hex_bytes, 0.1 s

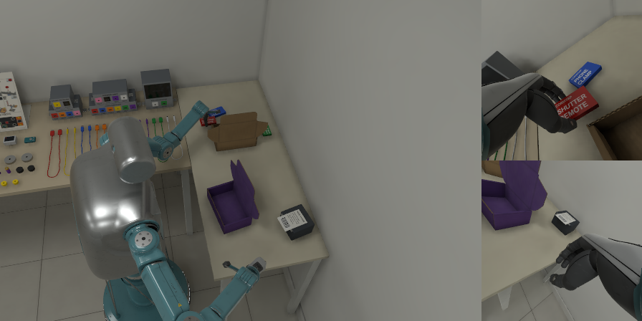R 132 1466 631, -14 98 16, 74 0 68, 26, tips 15 27 124, 21 67 125, 4 68 125. L -103 1532 1515, 16 99 5, 30 0 -95, 47, tips 15 -15 125, 21 -76 125, 4 -77 125. Base. Camera 2387, 5 78 63, 100 -6 0

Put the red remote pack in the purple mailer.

800800800800800800BA9800800800800800800800800800800800800800800800AAE800800800800800800800800800800800800
